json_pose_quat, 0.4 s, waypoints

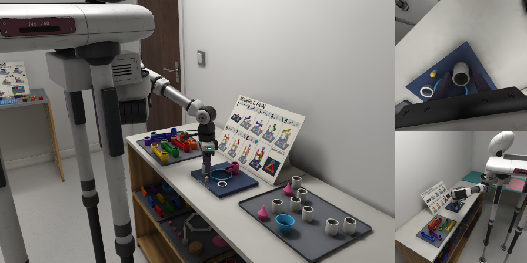R 573 51 52, 0 0 -100, 47 88 0, 49. Base. Camera -147 -910 662, 54 76 -35, 81 -58 -2
{"arm": {"position": [0.573, 0.051, 0.052], "rotation": [0.002, -0.242, -0.970, -0.001], "gripper": 0.049}, "base": [0.000, 0.000, 0.000]}

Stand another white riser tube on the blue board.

{"arm": {"position": [0.573, 0.051, 0.064], "gripper": 0.052}}
